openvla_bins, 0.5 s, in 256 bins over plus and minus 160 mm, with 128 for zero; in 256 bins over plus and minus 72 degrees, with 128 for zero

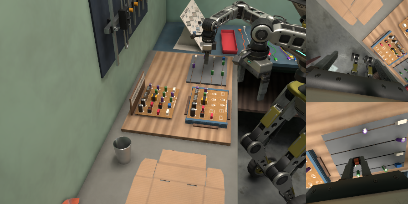R 295 -228 1615, 4 79 61, 22 -60 77, 21. L 335 -51 1008, 3 80 60, -32 -56 76, 110. Base. Camera 905, -3 -80 -60

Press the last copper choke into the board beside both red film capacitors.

122 184 55 128 128 128 0 128 128 128 128 128 128 255 128 128 128
